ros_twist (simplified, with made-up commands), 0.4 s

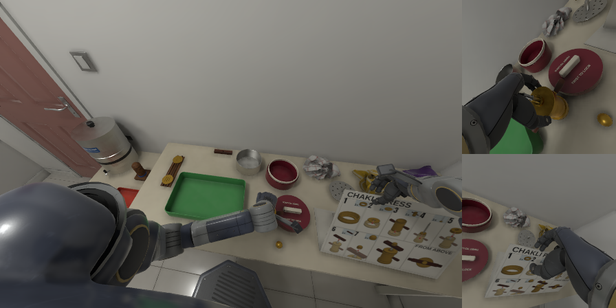R 472 -325 313, 0 0 -100, 98 -21 0, 36, tips 15 21 124, 24 72 125, 6 72 125, -10 40 66, -21 39 59. L 394 -30 107, 0 0 -100, -100 8 0, 66, tips 16 -7 124, 24 -87 125, 6 -87 125, -9 -40 60, -21 -39 54. Base. Head 20 49. Camera 105 25 761, 62 23 -75, 35 -94 0

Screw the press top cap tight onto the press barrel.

right_twist: {linear: {x: 0.000, y: 0.000, z: 0.000}, angular: {x: 0.00, y: 0.00, z: 0.00}}
right_gripper: {position: 0.036}
right_thumb: {thumb_x: 0.000, thumb_y: 0.000, thumb_z: 0.000}
right_index: {index_x: 0.000, index_y: 0.000, index_z: 0.000}
right_middle: {middle_x: 0.000, middle_y: 0.000, middle_z: 0.000}
right_ring: {ring_x: 0.000, ring_y: 0.000, ring_z: 0.000}
right_little: {little_x: 0.000, little_y: 0.000, little_z: 0.000}
left_twist: {linear: {x: 0.001, y: -0.001, z: 0.001}, angular: {x: 0.01, y: -0.02, z: -1.74}}
left_gripper: {position: 0.051}
left_thumb: {thumb_x: 0.000, thumb_y: 0.000, thumb_z: 0.000}
left_index: {index_x: 0.000, index_y: 0.000, index_z: 0.000}
left_middle: {middle_x: 0.000, middle_y: 0.000, middle_z: 0.000}
left_ring: {ring_x: 0.000, ring_y: -0.002, ring_z: -0.004}
left_little: {little_x: -0.001, little_y: -0.002, little_z: -0.003}
cmd_vel: {linear: {x: 0.000, y: 0.000}, angular: {z: 0.000}}
head: {pan: 0.00, tilt: 0.00}
